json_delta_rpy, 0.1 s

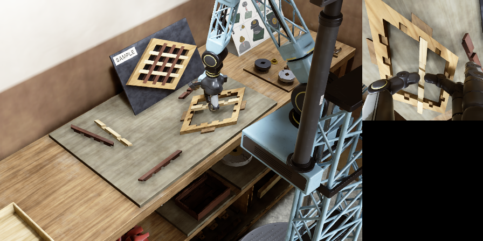R 554 28 67, 13 -6 -99, 91 -40 15, 8, tips 0 -18 158, 30 108 170, 0 13 160, -30 100 175. Camera -730 1254 1450, 59 -49 -64, -64 -77 0

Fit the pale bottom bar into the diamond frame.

{"arm": {"grip": 0.00}}
